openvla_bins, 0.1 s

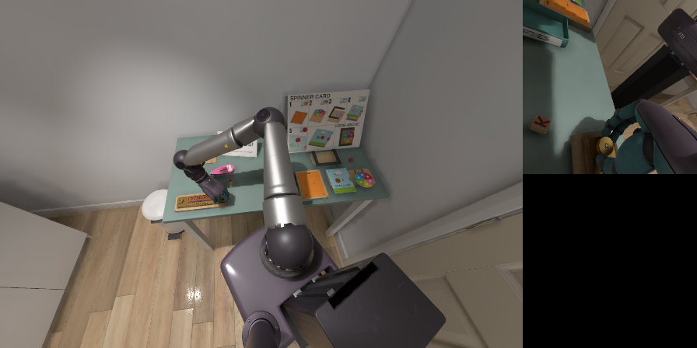R -184 100 834, 0 56 83, 86 43 -29, 22, tips 15 27 124, 24 64 125, 6 64 125, -10 40 66, -21 39 59. Base. Head -32 56. Camera 790, 0 -56 -83

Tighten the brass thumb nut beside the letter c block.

128 128 128 128 128 128 59 128 128 128 128 128 128 128 128 128 128 128 128 128 128 128 128 128 128 128 128
